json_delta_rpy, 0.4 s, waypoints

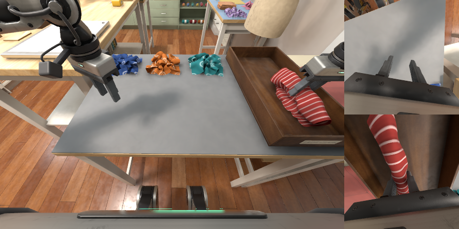R 428 -430 66, 14 0 -99, 0 100 0, 26. L 387 189 95, 0 0 -100, 50 87 0, 45. Base. Head 0 53. Camera 114 0 352, 61 0 -80, 0 -100 0

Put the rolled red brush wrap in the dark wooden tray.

{"right": {"position": {"x": 0.2, "y": -28.7, "z": -10.7}, "rotation": {"roll": -0.1, "pitch": 0.0, "yaw": 0.0}, "grip": 0.20}, "left": {"position": {"x": 0.0, "y": 0.1, "z": 0.0}}}
